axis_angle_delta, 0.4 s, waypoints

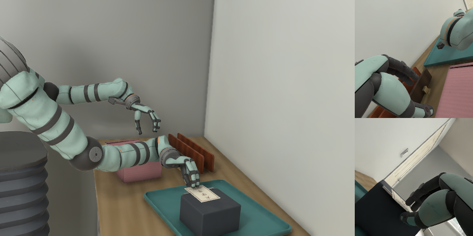R 508 -323 935, -2 -74 -67, -2 -67 74, 12, tips 13 27 105, 18 52 105, 4 52 106. L 545 58 987, -1 -40 -91, -63 71 -31, 46, tips 13 -10 105, 18 -69 106, 3 -69 105. Base. Camera -22 -1098 1371, 50 83 -25, 86 -50 5

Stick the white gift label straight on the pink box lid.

right position: 0.0 0.0 0.0; gripper: 0.0; thumb: 0.0 0.8 0.0; index: 0.0 -0.8 0.0; middle: 0.0 -0.7 0.0
left position: 0.0 0.0 0.0; gripper: 4.6; thumb: 0.0 0.0 0.0; index: 0.0 0.0 0.0; middle: 0.0 0.0 0.0
base: 0.0 0.0 0.0
